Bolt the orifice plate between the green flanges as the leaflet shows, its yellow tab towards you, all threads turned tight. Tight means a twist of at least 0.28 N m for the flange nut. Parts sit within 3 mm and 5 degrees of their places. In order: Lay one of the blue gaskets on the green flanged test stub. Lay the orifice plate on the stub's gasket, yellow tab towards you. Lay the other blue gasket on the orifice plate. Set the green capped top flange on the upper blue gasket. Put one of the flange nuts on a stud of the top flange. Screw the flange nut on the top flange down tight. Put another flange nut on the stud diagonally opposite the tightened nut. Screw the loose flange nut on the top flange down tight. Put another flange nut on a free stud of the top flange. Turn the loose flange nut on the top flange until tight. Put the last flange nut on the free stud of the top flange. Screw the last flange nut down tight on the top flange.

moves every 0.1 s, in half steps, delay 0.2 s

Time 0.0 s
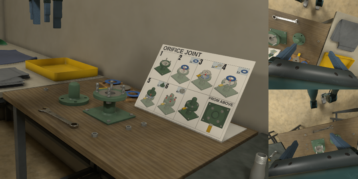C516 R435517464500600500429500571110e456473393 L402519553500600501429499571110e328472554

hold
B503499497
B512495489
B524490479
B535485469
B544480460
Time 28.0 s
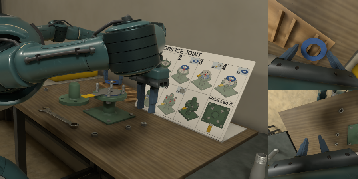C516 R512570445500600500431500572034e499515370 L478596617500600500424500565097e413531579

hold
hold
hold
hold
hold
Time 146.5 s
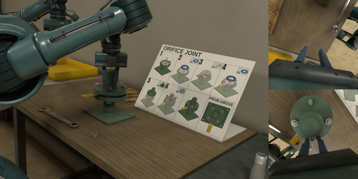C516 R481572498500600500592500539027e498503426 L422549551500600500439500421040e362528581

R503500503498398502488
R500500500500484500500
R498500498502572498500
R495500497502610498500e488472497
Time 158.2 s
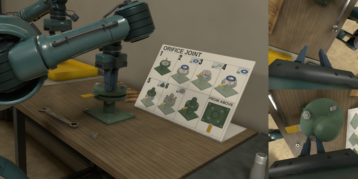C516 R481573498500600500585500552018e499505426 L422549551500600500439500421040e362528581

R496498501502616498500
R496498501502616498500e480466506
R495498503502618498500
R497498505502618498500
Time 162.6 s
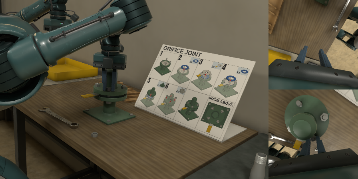C516 R480573498500600499594500466021e496500427 L422549551500600500439500421040e362528581

R499498506503610497500e476466507
R501498504503568497500
R502498502500524498500
hold
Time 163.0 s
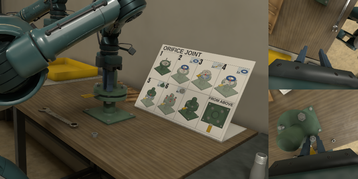C516 R479573499500600500547500412021e492494428 L422549551500600500439500421040e362528581

hold
R504498499500452500510
R507498497498406500506
R507498497498392500500
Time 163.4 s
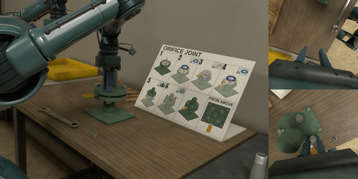C516 R479573498500600500557500418021e493495428 L422549551500600500439500421040e362528581

R505500497498392500500e516522493
R505502497498394500500
R504500499498392500500
R504502501498390502500
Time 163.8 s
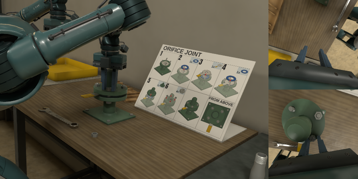C516 R480573498501600500599499486027e497501426 L422549551500600500439500421040e362528581

R504500501498408502488
R502500500500484500500
R498500500502566500500e492480500
R496500499502602498500
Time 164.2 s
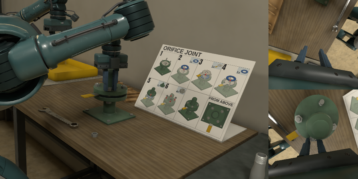C516 R481573498500600500592500538020e499505426 L422549551500600500439500421040e362528581

R496500501502610498500
R496500501502608500500
R497500503502606498500
R497500503500608498500e477468509
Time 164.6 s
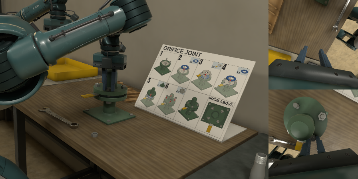C516 R480573498500600500592500461020e497500426 L422549551500600500439500421040e362528581

R497498503500592500510
R500498500500512500508
R503500497500428500500
R505502495498390500500
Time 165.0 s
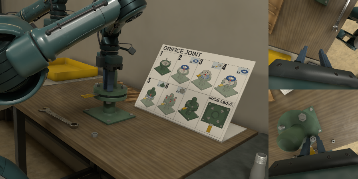C516 R479573499500600500561500421027e494496428 L422549551500600500439500421040e362528581

R505500497498382500500
R504500499498382502500e513524497
R504502499498382502500
R506500501498384500500
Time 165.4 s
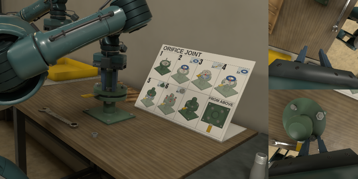C516 R480573498500600500600500495027e498502426 L422549551500600500439500421040e362528581

R505500503498384500500
R503500503498384502500
R503500503498400502488
R502500500500482500500e500498500
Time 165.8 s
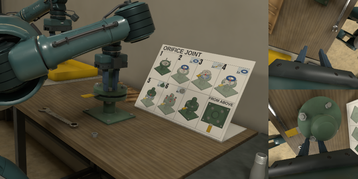C516 R481573498500600500566500575027e500508426 L422549551500600500439500421040e362528581

R498500498502570498500
R495500497502610498500
R494500499502618498500
R494500501502618498500e485470503
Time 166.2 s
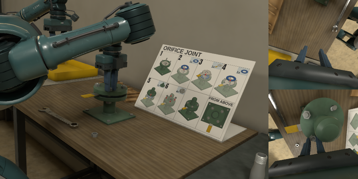C516 R481573498500600500585500553018e500506426 L422549551500600500439500421040e362528581

R496500501502618498500
R495500503502616498500
R497500503502616498500
R497498505502618498500e478466507
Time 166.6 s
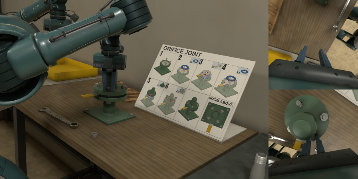C516 R480573498500600499594500466018e497501427 L422549551500600500439500421040e362528581

R499498506502602498510
R502498502502518498509
R503500497500428500500
R505502495498390500500
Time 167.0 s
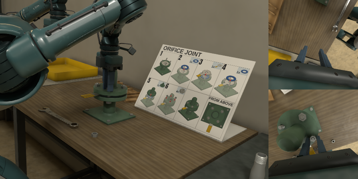C516 R479573499500600500561500421028e494496427 L422549551500600500439500421040e362528581

R507502497498382500500
R506500499498382500500e513524497
R506500499498384500500
R504500501498384500500
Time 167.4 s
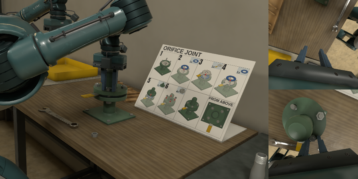C516 R481573498500600500600500495027e498503426 L422549551500600500439500421040e362528581

R503500503498384502500
R503500503498382502500e508520502
R503502503498398502488
R502500500500482500500
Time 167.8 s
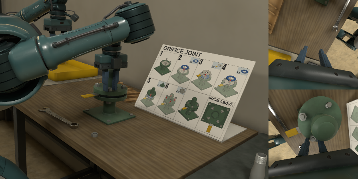C516 R481573498500600500566500575027e500508426 L422549551500600500439500421040e362528581

R498500498502572498500
R495500497502612498500
R494500499502618500500
R494500499502616498500e485468501
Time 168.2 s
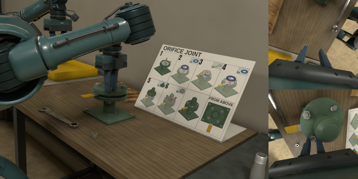C516 R481573498500600500585500552018e500507426 L422549551500600500439500421040e362528581

R496500501502616498500
R495500503502618498500
R497498503502618498500
R497498505502616498500
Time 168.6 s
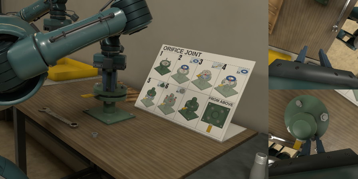C516 R480573498500600500594500466018e497501427 L422549551500600500439500421040e362528581

R499498506502608498500e478468507
R501498504502568498500
R502498502500524498500
hold
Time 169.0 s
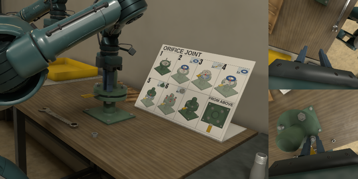C516 R479573499499600500548500412018e493495428 L422549551500600500439500421040e362528581

hold
R504498499500450498509
R507498497498400498500
R507498497498382500500
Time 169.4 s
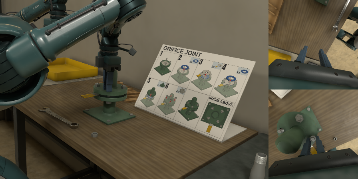C516 R479573498500600500558500419019e494496427 L422549551500600500439500421040e362528581

R505500497498380500500
R507502497498384500500e516526493
R504502499498384502500
R504500501498382502500
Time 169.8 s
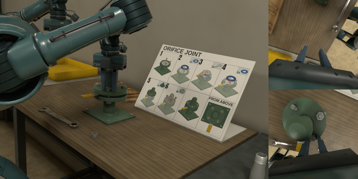C516 R481573498500600500600500495027e498503426 L422549551500600500439500421040e362528581

R505500503498382500500e508520502
R505500503498382500500
R503500503498398502488
R502500500500474500500
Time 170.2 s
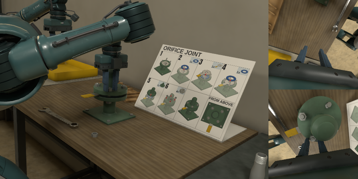C516 R482573498500600500566500575027e500508426 L422549551500600500439500421040e362528581

R498500498500550500500
R498500500500550500500
R498500500500520500500
hold
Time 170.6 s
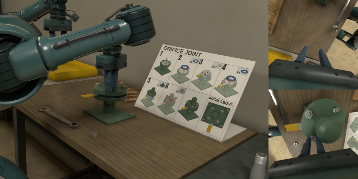C516 R482573498500600500571500571018e500508426 L422549551500600500439500421040e362528581

hold
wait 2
R497500505502500500510
R494500507502500500491
R497500503500500500484
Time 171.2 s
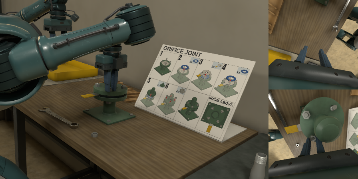C516 R482573498500600500572500570020e500508426 L422549551500600500439500421040e362528581

hold
R500500500
R500500500500506500500
R500500500500538498500
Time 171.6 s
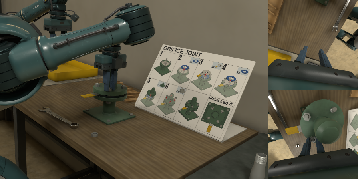C516 R481573499500600500572500570018e500508427 L422549551500600500439500421040e362528581

R500500500500572498500
R500500500502582498500e489476502
R500500500502580498500
R500498500502570498500
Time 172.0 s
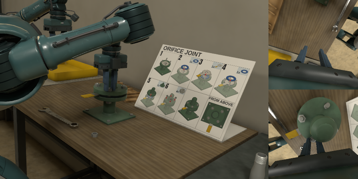C516 R481573499500600500592500539018e499505427 L422549551500600500439500421040e362528581

R500498502502562498500
R500498502502556498500
R502498502502550498500
R502498502500542498500
